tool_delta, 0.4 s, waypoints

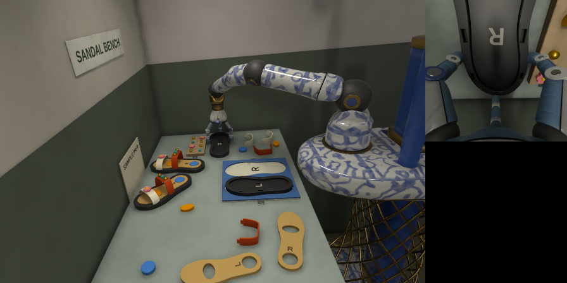R -17 611 1298, -1 100 1, -84 -1 54, 117, tips 0 -68 147, 57 33 147, -57 32 148. Base. Camera 638, -4 44 90, 100 9 0

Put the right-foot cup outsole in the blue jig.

R538461472499500469485t500526500i465479497m534483498
